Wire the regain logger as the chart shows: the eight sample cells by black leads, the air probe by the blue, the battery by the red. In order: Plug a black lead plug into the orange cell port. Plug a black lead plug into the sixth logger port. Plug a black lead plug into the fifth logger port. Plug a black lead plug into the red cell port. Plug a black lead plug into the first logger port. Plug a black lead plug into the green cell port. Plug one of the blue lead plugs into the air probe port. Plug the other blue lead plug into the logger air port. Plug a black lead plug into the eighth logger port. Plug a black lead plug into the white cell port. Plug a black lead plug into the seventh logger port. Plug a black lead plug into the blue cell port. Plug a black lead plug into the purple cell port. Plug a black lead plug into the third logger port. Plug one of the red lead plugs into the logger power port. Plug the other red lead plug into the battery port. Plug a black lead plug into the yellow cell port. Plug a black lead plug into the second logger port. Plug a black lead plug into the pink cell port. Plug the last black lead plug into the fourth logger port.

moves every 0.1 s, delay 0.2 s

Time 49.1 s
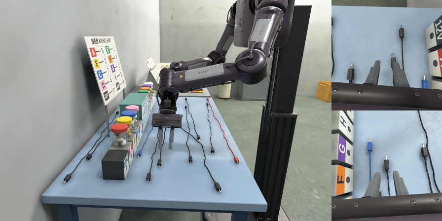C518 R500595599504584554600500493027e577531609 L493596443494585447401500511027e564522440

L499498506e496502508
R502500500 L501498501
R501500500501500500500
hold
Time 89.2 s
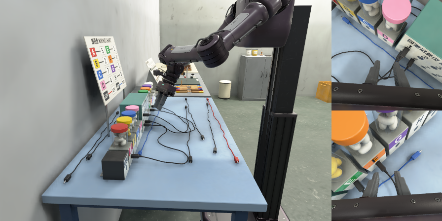C518 R486595600461584539571501570032e571516630 L487580511460589477449499586028e534503458

R506499515500517500500 L508498493501485498500e484472515
R506499514500517500500 L509498494501485498500e488477514
R506499514500518500500 L509498494501485498500e491481512
R506499514500518500500 L509498494502485498500e493484510
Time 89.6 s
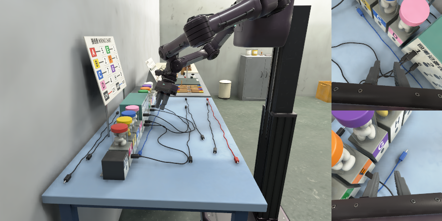C518 R488595607473584547587500549032e573521625 L489580508468590470431500572028e526489463

R506499513500516500500 L508498496502486498500e495488507
R505499511501514500500 L507498496502488499500e497493506
R504499509501512500500 L507499497501491499500e498494504
R503499505500508500500 L505499498501494499500e498495505
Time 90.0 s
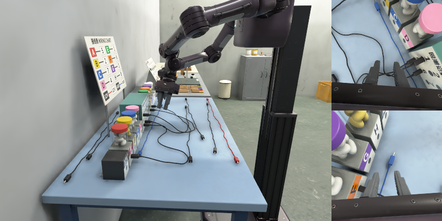C518 R490595614486584552597500525032e574524620 L493579506478591466417500555028e524483466

R502499503500504500500 L503499498501496499500e498495504
hold
L501499499500500500500
hold
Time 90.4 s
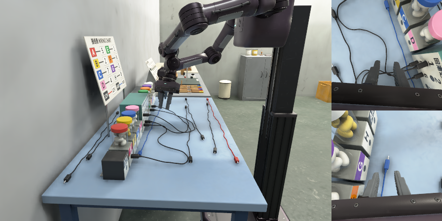C518 R491596616492584554599500514032e573525619 L494579506482592466412500548028e523481467

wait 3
R502498499
R502498498
hold
R501499499
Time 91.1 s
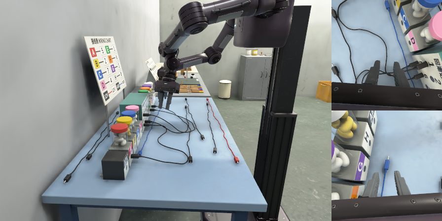C518 R491595616492584554599500515032e573525619 L494579506482592466412500548028e523481467

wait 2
R501503502
R500507506
R499514512
R498521517
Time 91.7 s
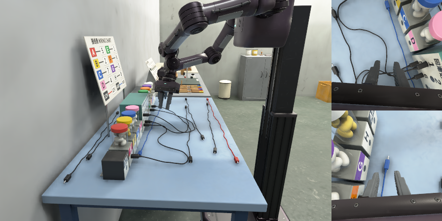C518 R491597617492584554599500515032e573525619 L494579506482592466412500548028e523481467

R499523517
R499520514
R500514510
R500508506
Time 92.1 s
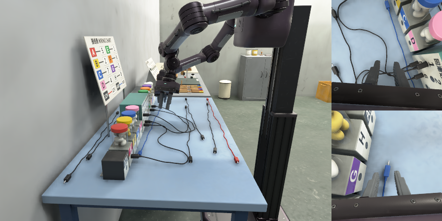C518 R490606624492584554599500514032e569522621 L494579506482592466412500548028e523481467

R501503502
hold
hold
R501499499500500501468
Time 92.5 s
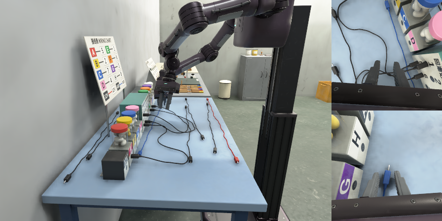C518 R489610626492584554599500515032e569522621 L494579506482592466412500548028e523481467

hold
hold
hold
hold
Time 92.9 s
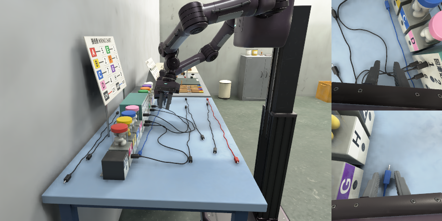C518 R489610626491584554599501515030e569522621 L494579506482592466412500548028e523481467

hold
hold
hold
R503496501 L503500496500499501500
R504491503 L505502491499498501500e500498498
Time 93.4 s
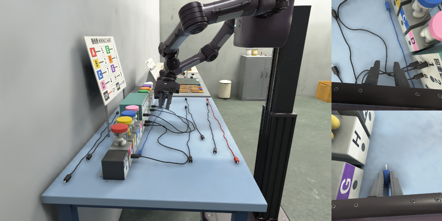C518 R489610626491584554599501515013e569522621 L494579506482592466412500548028e523481467

R507484509500501500500 L509504484499497500500e499494497
R512480517500502499500 L511505479498495501500e499492495
R516480526500504499500 L512506475498494501500e499491494
R518482534501506500500 L513507473498494501500e499490494
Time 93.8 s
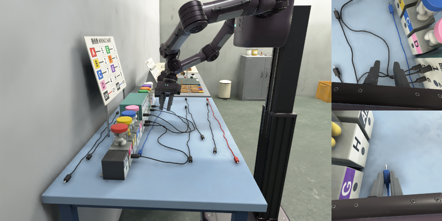C518 R491605629492584554599501514013e574522625 L496581501482591464410500545028e523479465

R520484540501507500500 L513507472498493501500e500493493
R521486543500507500500 L514508473498493501500
R522487544500507500500 L513507473498494501500
R522486545500507500500 L514508472498494500500
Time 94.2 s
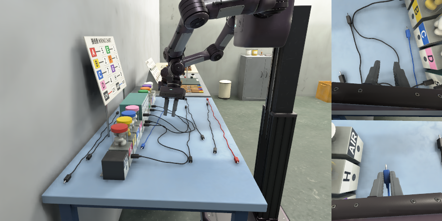C518 R500597645497584554600500505013e583521632 L502584489485590459406500535028e523476460

R522486545500508500500 L514508472497494500500
R522486544500508500500 L513507473497494501500
R522486544500507500500 L513507473498493501500
R522487545501507500500 L513507473498493501500
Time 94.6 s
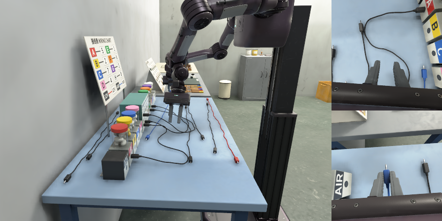C518 R509592666503584554600501493013e590519637 L507588477488588454404500526028e525478454

R522488544501507499500 L514508473498494500500
R522489543500507500500 L514508473498494500500
R521491542500507500500 L513508473497494501500
R520493538500507500500 L513507474497494501500e504502492
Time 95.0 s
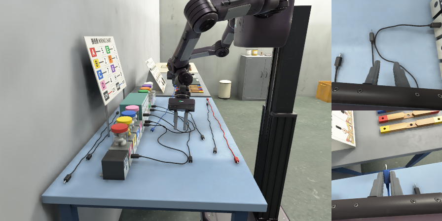C518 R519587686510584554598500482013e594514642 L513591465492586450401500516028e528480447

R516495532501506500500 L512506476498494500500
R513496525501504500500 L510505480499495500500
R509497516 L507504486499497500500
R506497509500501500500 L505502491499498500500
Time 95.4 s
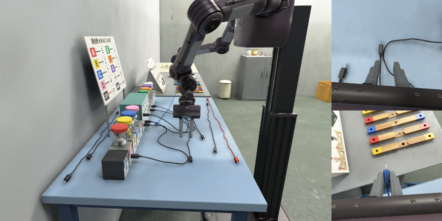C518 R526585702515584552596500473013e594510646 L518594455496584447400500507028e530481443

R504498504500501500500
L501500498
hold
R501499498
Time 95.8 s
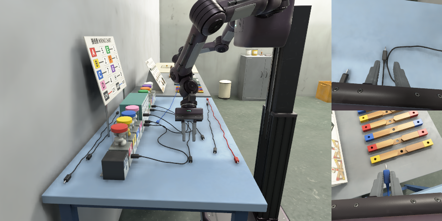C518 R528584707516584552596500471013e594509647 L519595452498584446400500504028e531482442

hold
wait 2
R502499498 L501499498
hold
R501498498 L501500499
